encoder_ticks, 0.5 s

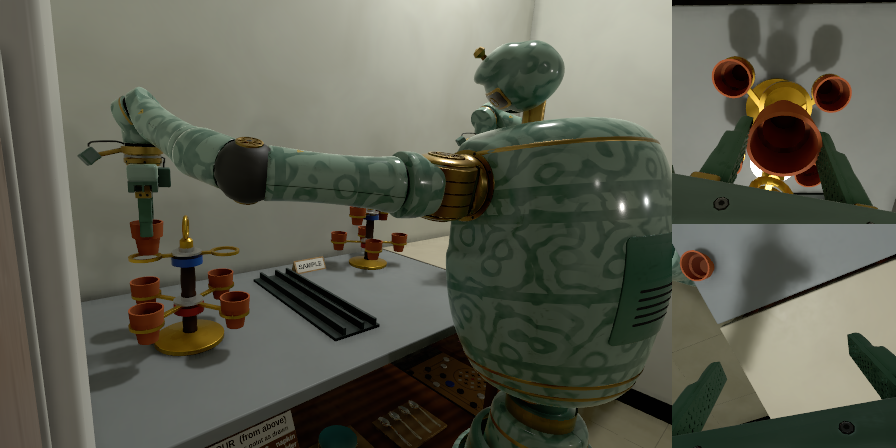R joints 127 59 -91 107 -121 134 -89, 454 -298 317, 1 0 -100, 100 0 1, 110. L joints 110 80 -79 61 134 -137 -64, 420 667 249, 1 0 -100, 100 -10 1, 55. Torso joints 257. Base. Camera -361 701 408, 85 -49 -20, -49 -87 4
3496,2718,1012,3268,677,3573,1036,110,3300,2963,1149,2745,3569,492,1317,55,257,0,0,2048

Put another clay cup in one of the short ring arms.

3496,2718,1012,3268,677,3573,1036,110,3242,2975,1148,2750,3523,591,1248,47,257,0,0,2048
